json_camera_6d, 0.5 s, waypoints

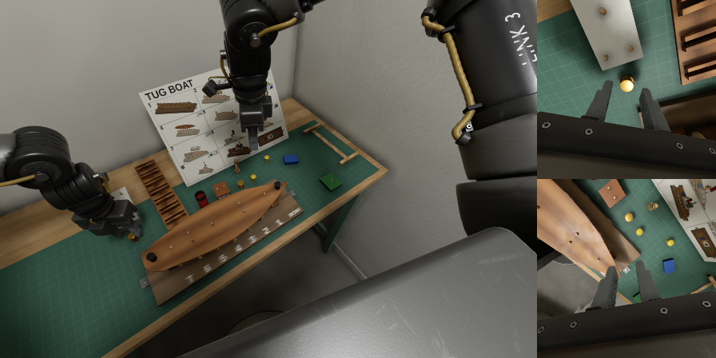R -38 -97 561, 0 61 79, -8 -79 61, 27. L -375 141 594, 0 61 79, 100 -7 5, 40. Base. Camera 601, 0 -61 -79
{"right": {"position": [-0.038, -0.097, 0.561], "rotation": [-0.997, 0.064, -0.050, -0.081, -0.787, 0.612], "gripper": 0.027}, "left": {"position": [-0.375, 0.141, 0.594], "rotation": [-0.086, -0.786, 0.612, 0.996, -0.067, 0.054], "gripper": 0.040}, "base": [0.000, 0.000, 0.000]}

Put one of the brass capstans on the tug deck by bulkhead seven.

{"right": {"position": [-0.038, -0.097, 0.562], "rotation": [-0.997, 0.066, -0.048, -0.082, -0.789, 0.609], "gripper": 0.027}, "left": {"position": [-0.375, 0.160, 0.619], "rotation": [-0.086, -0.786, 0.612, 0.996, -0.067, 0.054], "gripper": 0.040}, "base": [0.000, 0.000, 0.000]}
